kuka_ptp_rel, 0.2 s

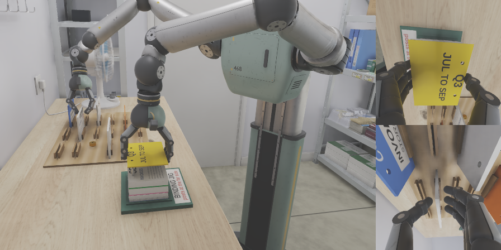R joints -37 132 -14 84 -8 46 -18, 531 -547 103, 17 30 -94, -86 51 0, 22, tips 0 -21 145, 23 20 147, 0 19 147, -23 19 147. L joints 113 3 -119 78 -64 25 -45, 591 -1 122, 4 -2 -100, 85 -52 5, 98, tips 0 61 145, 23 -55 146, 0 -55 147, -23 -55 146. Torso joints 774. Base. Camera 1026 614 485, -65 -68 -34, -73 68 3

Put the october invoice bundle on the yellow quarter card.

R: PTP_REL {A1 -0.14, A2 -0.03, A3 0.06, A4 -0.15, A5 0.03, A6 0.08, A7 0.00}
R: GRIP(22.3)
L: PTP_REL {A1 -0.42, A2 -0.12, A3 -0.13, A4 -0.07, A5 0.23, A6 -0.34, A7 0.10}
L: GRIP(83.1)
